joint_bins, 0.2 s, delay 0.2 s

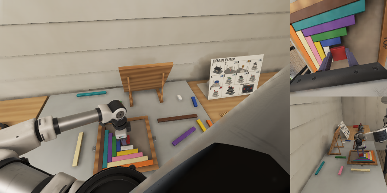R joints -46 96 108 136 92 76 26, 518 -98 44, -12 5 -99, 90 -41 -13, 43. Torso joints 667. Base. Camera 236 -44 658, 57 -38 -73, -56 -83 0

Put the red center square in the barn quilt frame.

127 128 130 128 129 127 129 122 128 128 128 128
